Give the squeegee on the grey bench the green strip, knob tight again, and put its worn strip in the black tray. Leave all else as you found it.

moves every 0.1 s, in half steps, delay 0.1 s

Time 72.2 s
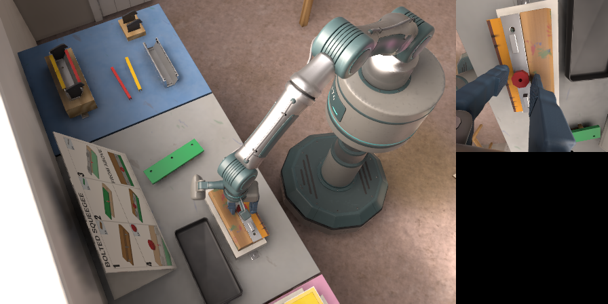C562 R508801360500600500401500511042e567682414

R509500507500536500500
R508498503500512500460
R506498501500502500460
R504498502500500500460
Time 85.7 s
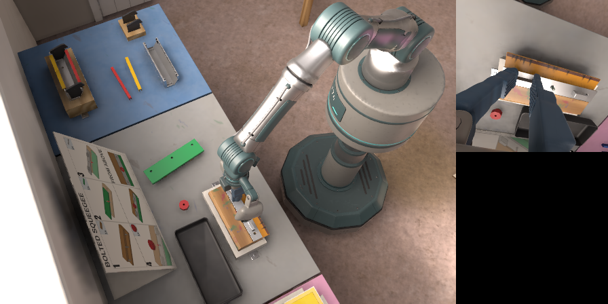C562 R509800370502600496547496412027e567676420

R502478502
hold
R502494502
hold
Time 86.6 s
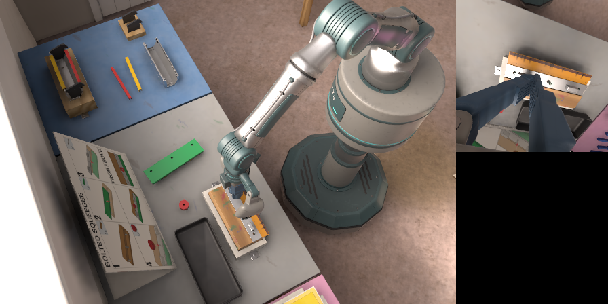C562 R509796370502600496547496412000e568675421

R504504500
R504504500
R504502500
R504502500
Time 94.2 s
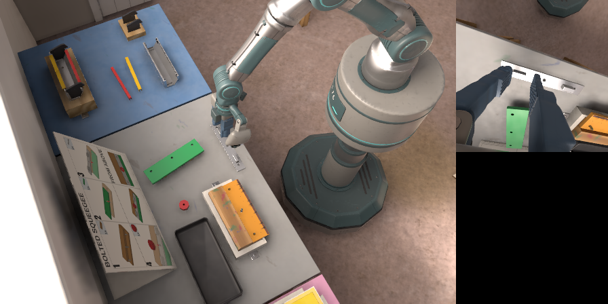C562 R500804426491599492554498416037e562664450

R532452435494460554500
R539460422497454562500
R547470409501448564500
R551474405509448565500
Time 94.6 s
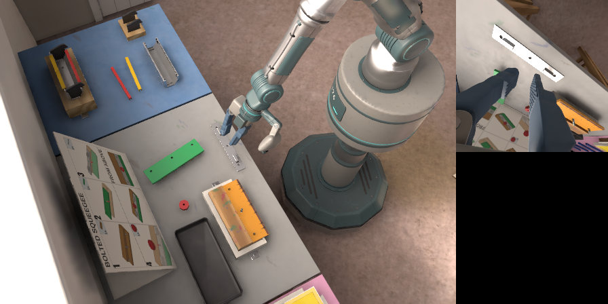C562 R508796411455587480574524437026e575655443

R554480396514448568500
R554484396518448571500
R552490395522448575500
R548494399525452577500
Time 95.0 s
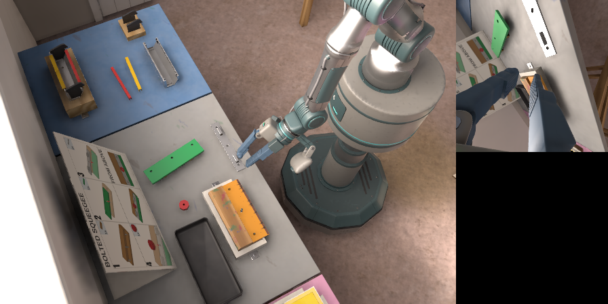C562 R518793389427560468568567471026e581661424

R543504406525460579500
R536510418525466579500
R524518434520476571500
R514522451513484558500
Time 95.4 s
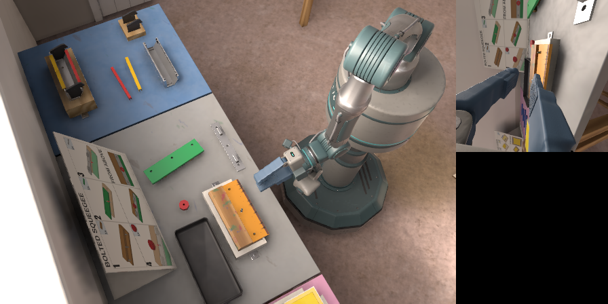C562 R526795372413524456526596499026e582685399

R508522469508492537500
R502518484504496521500
R501508494
hold
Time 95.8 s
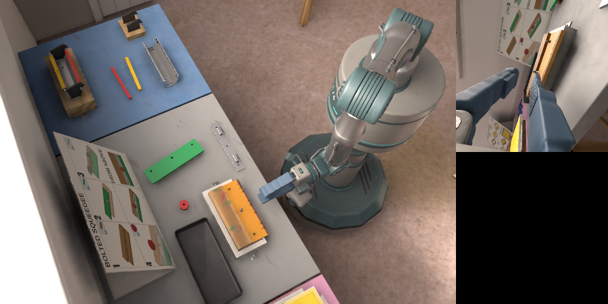C562 R527799367412509454508600504026e581698392

hold
hold
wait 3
R500504500
R500512500
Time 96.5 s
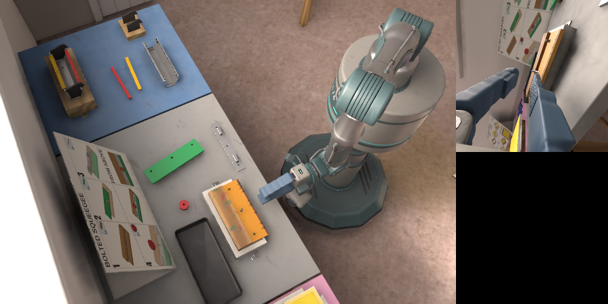C562 R526799367412509454508600504026e581699392

R496526500500500502500
R494534497
R489534495
R485524492
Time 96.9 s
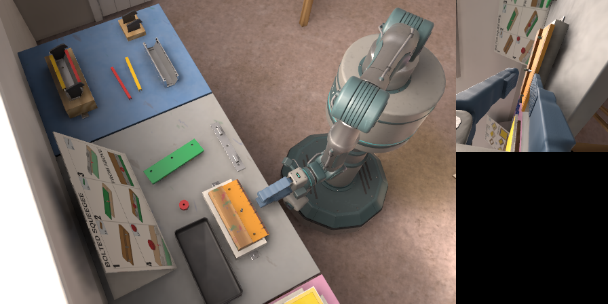C562 R525806366412508454507600504026e579706390

R479512490
R477504489
R479498492
R483496492
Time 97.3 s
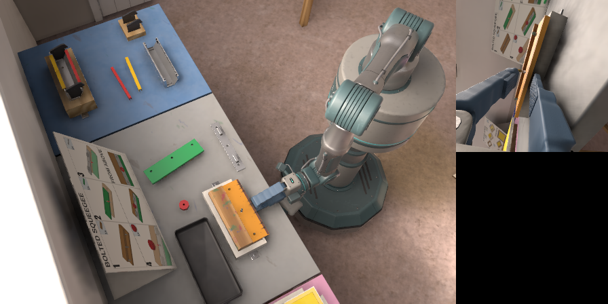C562 R520808363412508454507600504026e576708391

R491494495
R496494498
hold
hold
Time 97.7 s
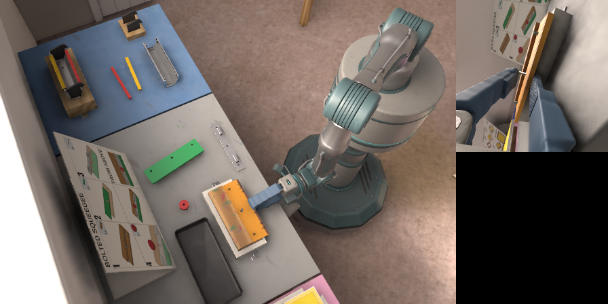C562 R518808362412508454507600504026e576708392

R500496502500500500474
hold
hold
hold
hold
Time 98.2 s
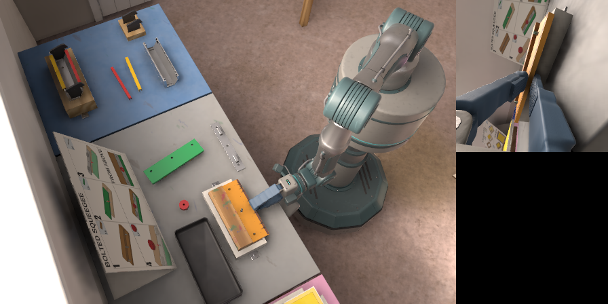C562 R518808362412509454508600504007e576707392

hold
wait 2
R500492502
R500488502
R500478502
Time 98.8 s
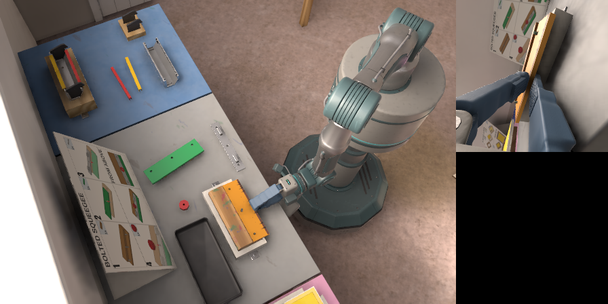C562 R518807362412509454508600504007e576707392

R502470502
R502462502
R502460502
R502464502
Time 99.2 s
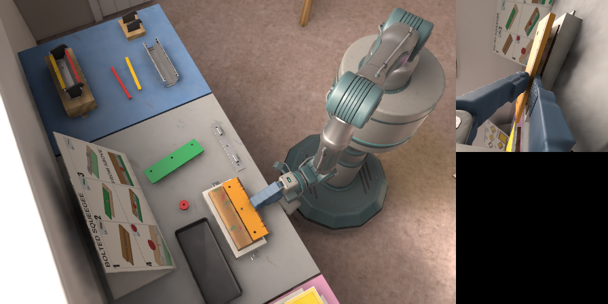C562 R518802362412509454508600504007e577700394

R502476502
R502488502
hold
hold
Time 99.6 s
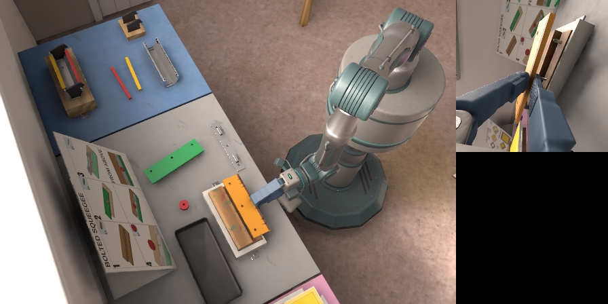C562 R518798362412509454508600504007e578697395

hold
hold
R500490500498500496500
R498484498499498490500
R495476491501496478500
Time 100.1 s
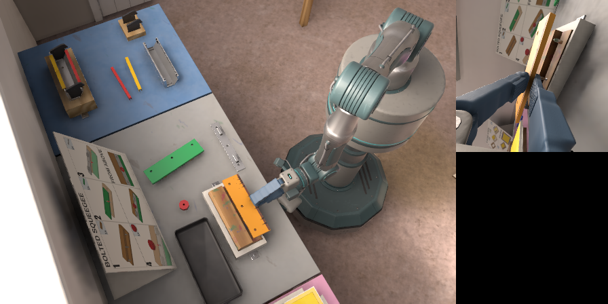C562 R518797362412511453511599504007e578695396

R489474487500496466500
R481468474501494454500
R474468463502492448500
R467468454504490448500
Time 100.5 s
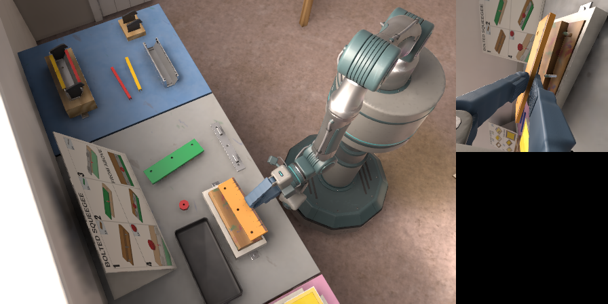C562 R514791356422537450539592506007e580676407

R462472445506488450500
R457476439509488455500
R453480436513488459500
R451484436516490466500
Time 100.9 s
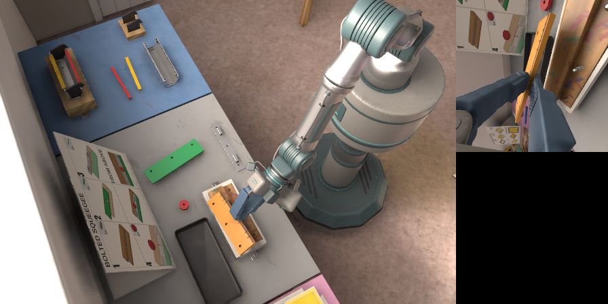C562 R505787343442563448566573515007e579667416

R451488436520490470500
R451496438527492473500
R452500442533494476500
R456508447535496478500
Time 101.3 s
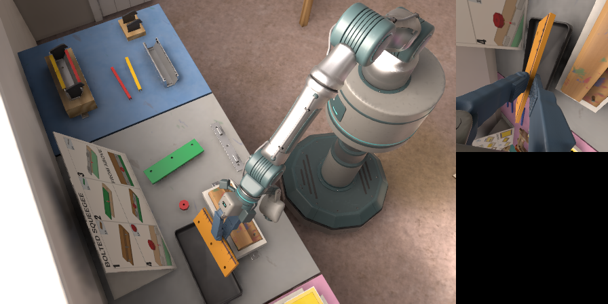C562 R494786330460583460578553532007e574677412

R459516453536500484500
R466522464531502490500
R475524473525504495500
R486520484514504498500
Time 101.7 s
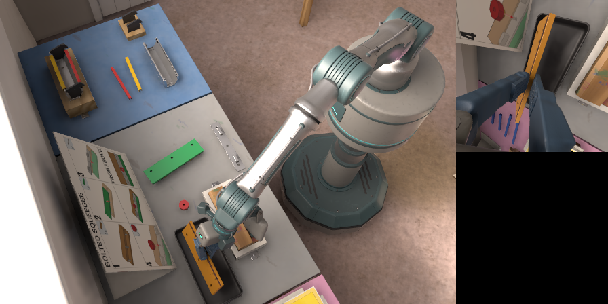C562 R487791322469593481584536542007e568700401

R493516493508502501500
hold
hold
hold
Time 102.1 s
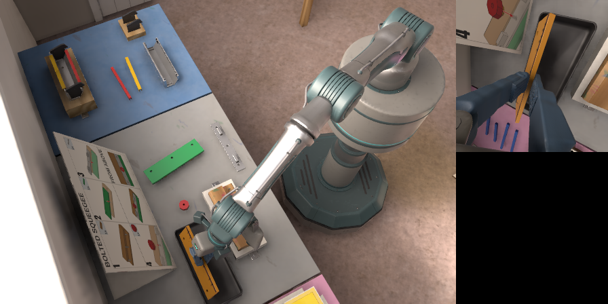C562 R485794321469594485584535542007e567706399

hold
hold
R502506502
R502514502
R504528502
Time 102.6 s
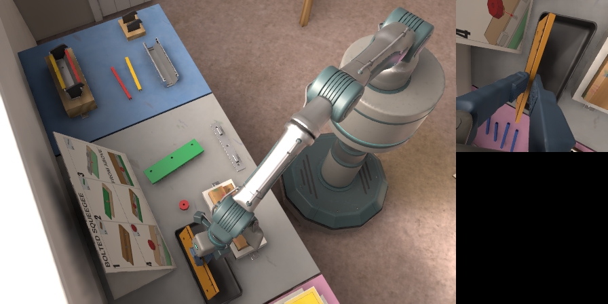C562 R485795321469594485584534542007e567708399

R504536502
R504538502
R502528502
R504516502
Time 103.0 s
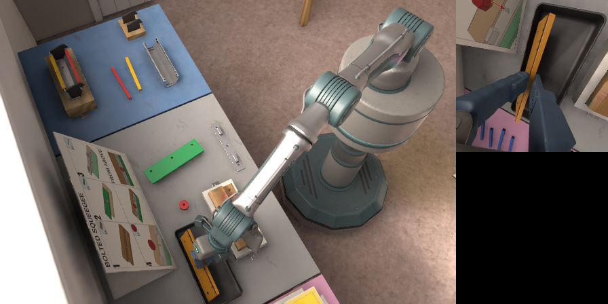C562 R485803320469594485584535542007e566712398

R504506502
hold
R502498504500500498500
hold
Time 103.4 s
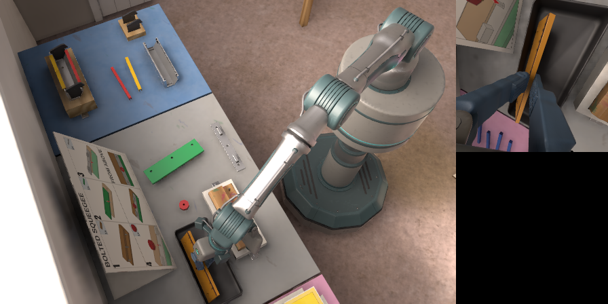C562 R486805320469594485584535542007e566713398

hold
R504498502498500500523
hold
hold
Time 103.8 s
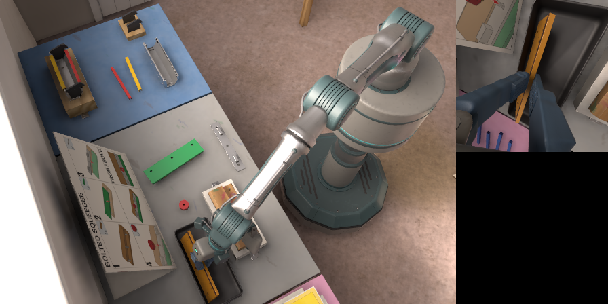C562 R485805320470594485584534542007e566713398

hold
hold
hold
hold
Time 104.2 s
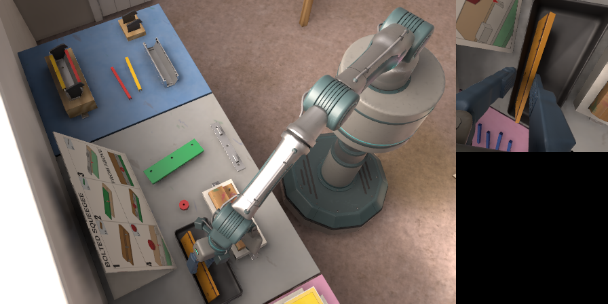C562 R486805320470594484584534542030e566713398

hold
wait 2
R502494504
hold
hold
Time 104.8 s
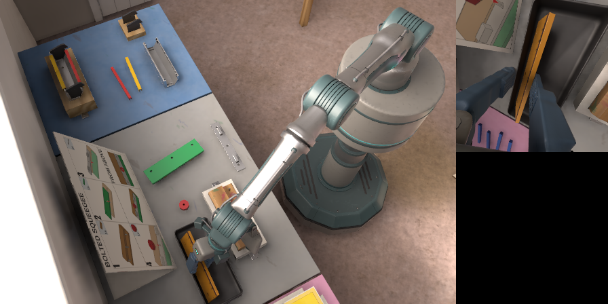C562 R485805320470594484584534542030e566713398

hold
R504500504
R504502504
R505508507
R509512509
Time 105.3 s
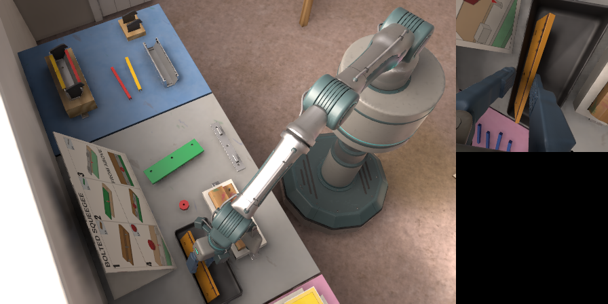C562 R486806321470594484584534542030e565713398

R513516510
R515514510
R517512510
R519504512
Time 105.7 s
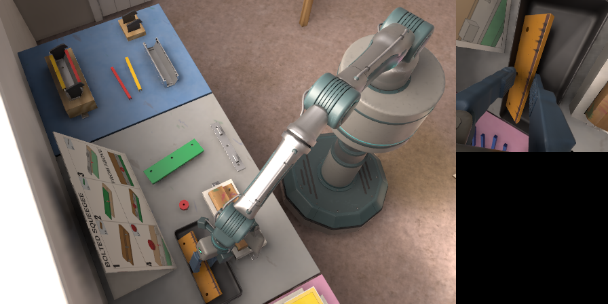C562 R488810322470594484584534542030e566711398

R519490512
R516472514500504500500
R507454525498514496500
R497444544497526492537
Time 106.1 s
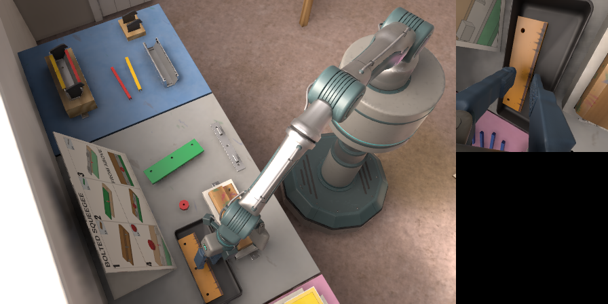C562 R491806325470594485586534538030e568703400

R480442570496540485500
R471450591496552481500
R461464608496558481500
R460476616498558482500
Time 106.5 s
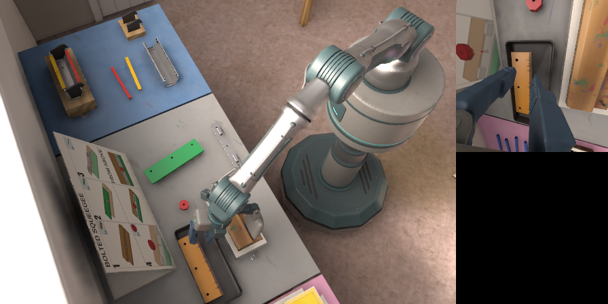C562 R485796342477597491597524505030e564694408

R458484622500558482500
R458488622500556484500
R458494622500556486500
R458498620498556486500
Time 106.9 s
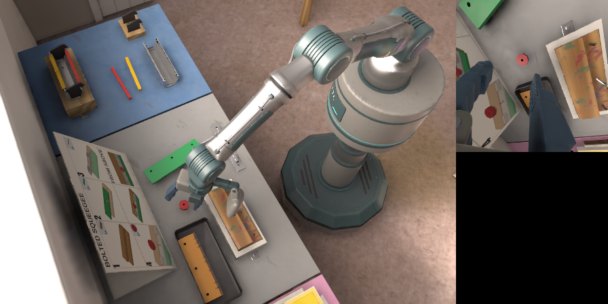C562 R476794367486599498593512465067e556691419

R458508618498558484500
R459518614500560484500
R466528599500554486500
R475532578499542490500
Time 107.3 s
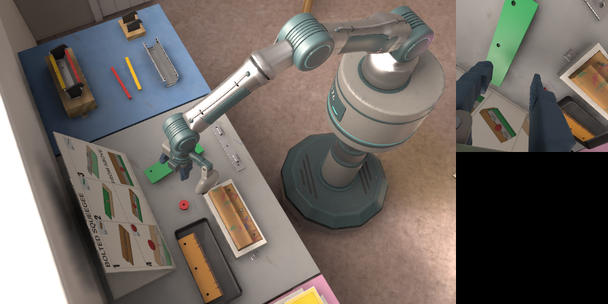C562 R467798390497600500572502430067e548696430

R484530552501528494500
R491522529500514496500
R499510512
R501500506
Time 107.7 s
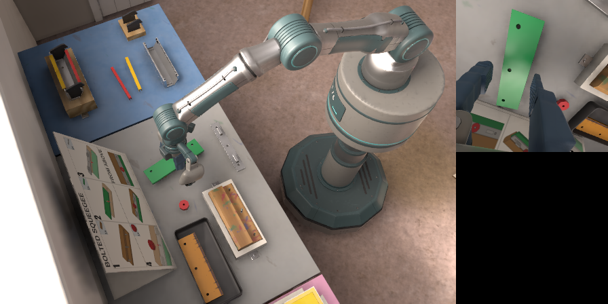C562 R464803397501600500562499421067e544700433

R504496504500500502500
hold
hold
hold
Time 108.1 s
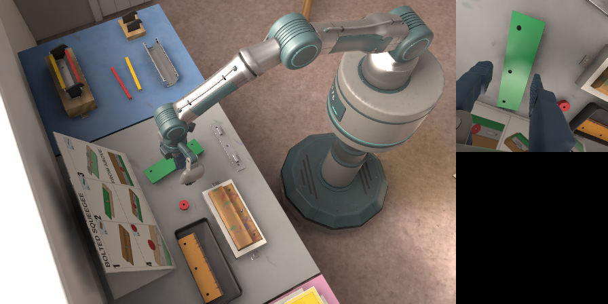C562 R464803397500600500562500421067e544700433

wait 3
R502502502
R500510502
R500520504
R500526504
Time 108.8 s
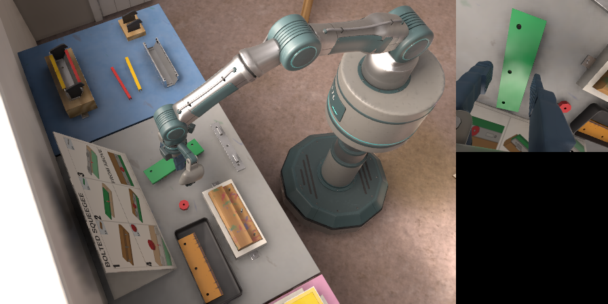C562 R464806397500600500562500421067e544701433

R499528506
R499524506
R499514506
R502506504
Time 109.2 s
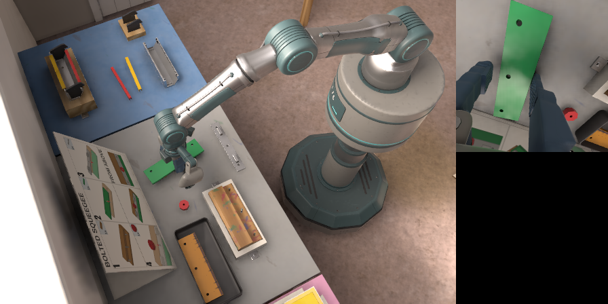C562 R463811398500600500562500421067e542705433

R502500504
hold
hold
R502496502502500500460
R502496502502500500460
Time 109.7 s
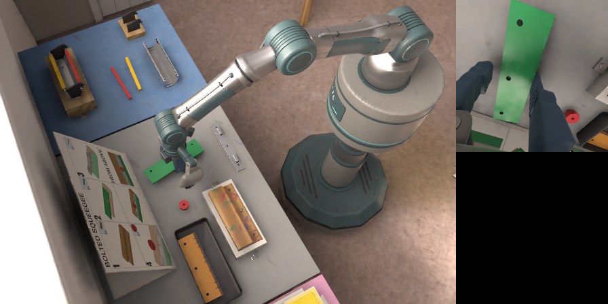C562 R463812398500600500562500421067e542705433

R502496500500500500460
hold
R502496502500500500460
R502496502500500500490
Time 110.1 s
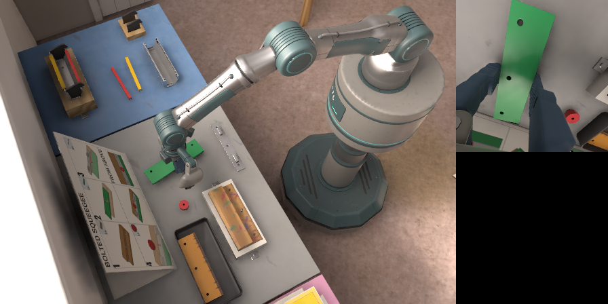C562 R463812398500600500562500421054e542706433

R504496502500500500490
R504496502500500500490
hold
hold
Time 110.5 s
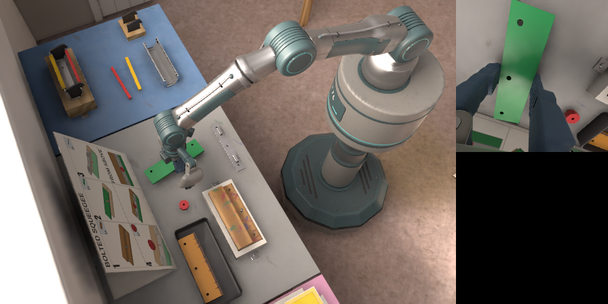C562 R463812398500600501562500421054e542706433

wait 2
R502492502
R506486503
R516470498498492502500
R531456494498482504500
R552444486500470504500
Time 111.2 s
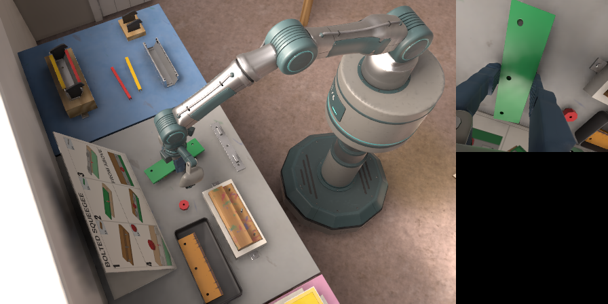C562 R465808397500600500565500424054e545699433

R571440482502462504500
R590446474502456502500
R602454472500454500500
R610466469500454500500
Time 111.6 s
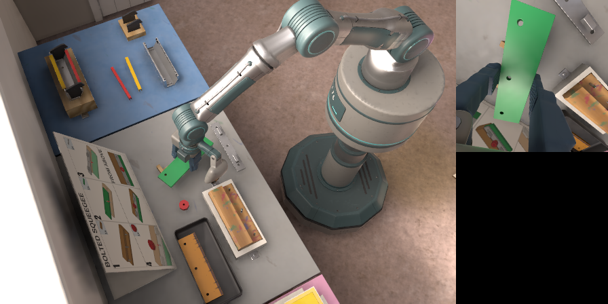C562 R481798393497600499583502445054e556680431

R612474469502454500500
R614486469502454498500
R614496469502454496500
R614506469502454496500
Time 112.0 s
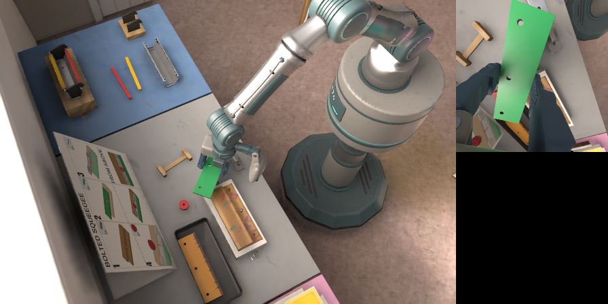C562 R504794386496600499597503476054e569668428

R614512469502452498500
R612522469502452498500
R608532470502450498500
R602544472502450496500
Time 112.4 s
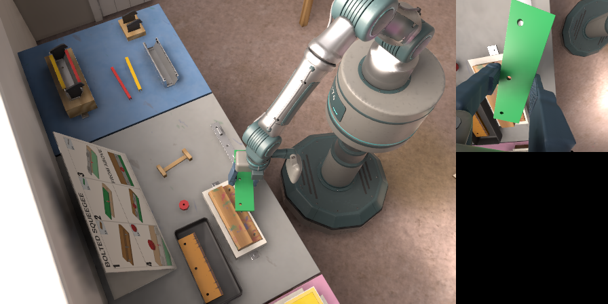C562 R527798379497600500599503511054e578664422

R596554475500452496500
R579558479500460498500
R558554485498470500500
R537544492498484500500
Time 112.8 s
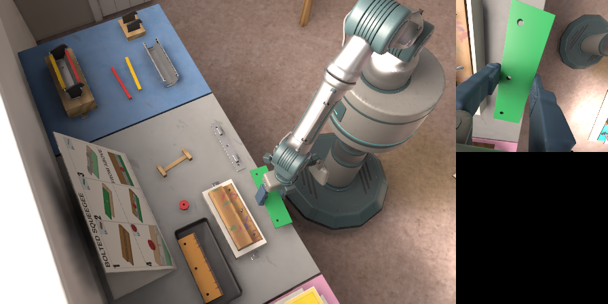C562 R545809373498600501591501542054e582668414

R520534498500494500500
R508520501500498500500
R502506500
hold
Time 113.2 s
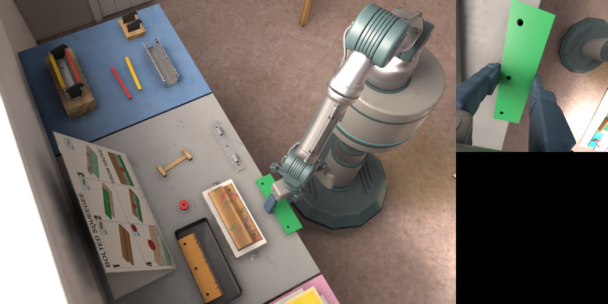C562 R549816372498600500588502547054e582670411

hold
R502502500500500498510
hold
hold
R500502502
